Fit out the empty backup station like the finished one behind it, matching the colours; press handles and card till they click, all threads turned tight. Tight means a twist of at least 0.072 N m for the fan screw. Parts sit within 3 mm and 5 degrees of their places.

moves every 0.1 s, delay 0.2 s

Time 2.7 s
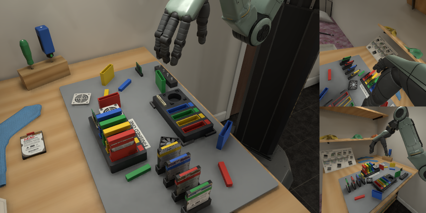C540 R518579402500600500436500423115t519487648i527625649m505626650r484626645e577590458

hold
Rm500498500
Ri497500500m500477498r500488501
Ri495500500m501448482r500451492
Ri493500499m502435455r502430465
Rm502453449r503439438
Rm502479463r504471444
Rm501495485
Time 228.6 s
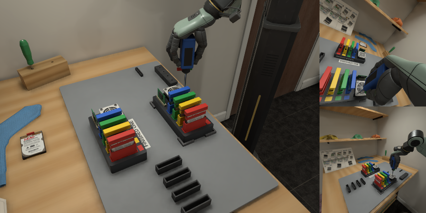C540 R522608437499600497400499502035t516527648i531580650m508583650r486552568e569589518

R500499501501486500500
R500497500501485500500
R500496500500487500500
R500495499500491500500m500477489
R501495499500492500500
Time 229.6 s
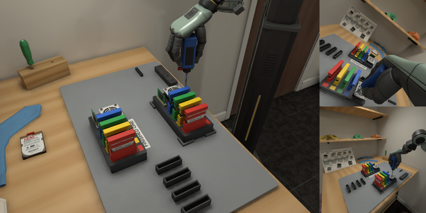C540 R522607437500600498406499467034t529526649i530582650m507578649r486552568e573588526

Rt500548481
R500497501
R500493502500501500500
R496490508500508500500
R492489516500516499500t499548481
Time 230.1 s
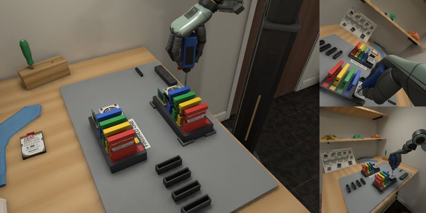C540 R522606437500600498406499467034t527526649i530582650m506578650r486552568e573588526

R490492521501520499500
R489497522501521500500
R491502517500517500500
R495506511500511500500
R498505506
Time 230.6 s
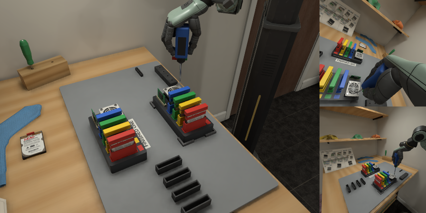C540 R517603446500600498400500497035t526526649i530582650m506578650r486552568e572589523

R499502502501502501500t499548481
R500500501
hold
hold
R500501501t499547481
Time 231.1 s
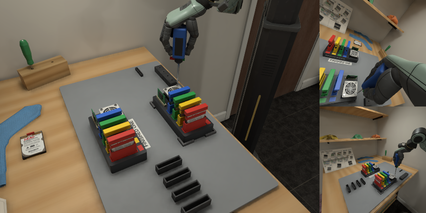C540 R516605449499600498400499505035t525527649i530582650m506579650r486552568e573589524

R500503501
R500505501
R500506500
R500507500
R500511500
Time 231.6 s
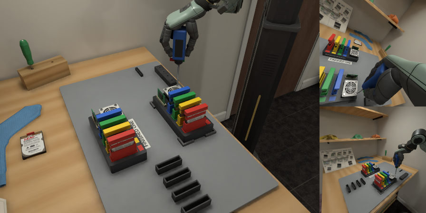C540 R516607449499600498400499505035t523527648i530582650m506579650r486552568e573588525

R500512500
Rt503548481
hold
hold
hold
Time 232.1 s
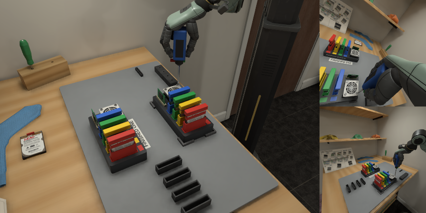C540 R516607448499600497400499505035t522527648i530581650m507580650r486552568e574588525

hold
R502511500501499499500
hold
hold
hold
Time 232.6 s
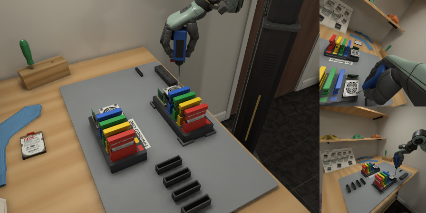C540 R516607448499600496400499504035t522527648i530581650m507580650r486552568e574588526

hold
hold
hold
hold
hold
